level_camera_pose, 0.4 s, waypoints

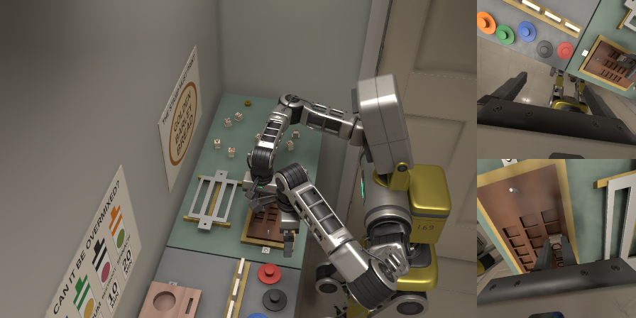R 52 1337 1113, 0 100 0, -98 0 21, 19. L 108 1139 848, 0 100 0, 4 0 100, 110. Base. Camera 1382, -1 71 70, 100 2 0
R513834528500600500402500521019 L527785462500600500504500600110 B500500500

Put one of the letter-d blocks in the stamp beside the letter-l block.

R513836528500600500402500521034
